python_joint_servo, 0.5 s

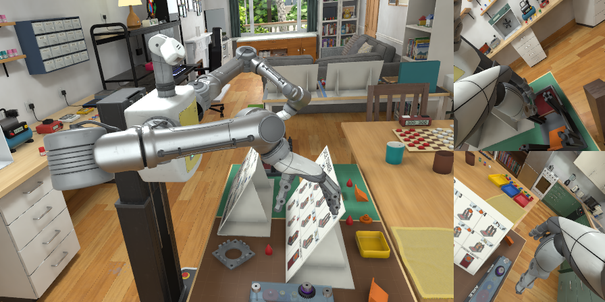R joints 67 110 -59 117 -85 55 -154, 496 -403 330, 0 0 -100, 100 8 0, 104, tips 9 -10 133, 25 112 135, 6 113 135, -11 113 131. L joints 86 86 -95 122 127 -93 -127, 397 392 172, -5 1 -100, 99 10 -5, 12, tips 16 -37 134, 26 -65 136, 7 -65 136, -11 -44 71. Torso joints 702. Base. Camera 459 -1068 769, -18 90 -40, 98 16 -8
right.servo_j([1.168, 1.924, -1.033, 2.044, -1.484, 0.958, -2.691])
right.gripper.move(0.104)
right.move_thumb(0.009, -0.010, 0.133)
right.move_index(0.025, 0.112, 0.135)
right.move_middle(0.006, 0.113, 0.135)
right.move_ring(-0.011, 0.113, 0.131)
left.servo_j([1.505, 1.495, -1.665, 2.138, 2.213, -1.625, -2.222])
left.gripper.move(0.012)
left.move_thumb(0.016, -0.037, 0.134)
left.move_index(0.026, -0.065, 0.136)
left.move_middle(0.007, -0.065, 0.136)
left.move_ring(-0.011, -0.044, 0.071)
torso.move(0.702)
base.move(0.000, 0.000, 0.000)

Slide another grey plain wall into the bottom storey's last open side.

right.servo_j([1.167, 1.925, -1.034, 2.046, -1.485, 0.956, -2.690])
right.move_middle(0.007, 0.113, 0.135)
left.servo_j([1.552, 1.496, -1.642, 1.970, 2.405, -1.446, -1.843])
left.move_middle(0.007, -0.064, 0.135)
left.move_ring(-0.011, -0.043, 0.071)
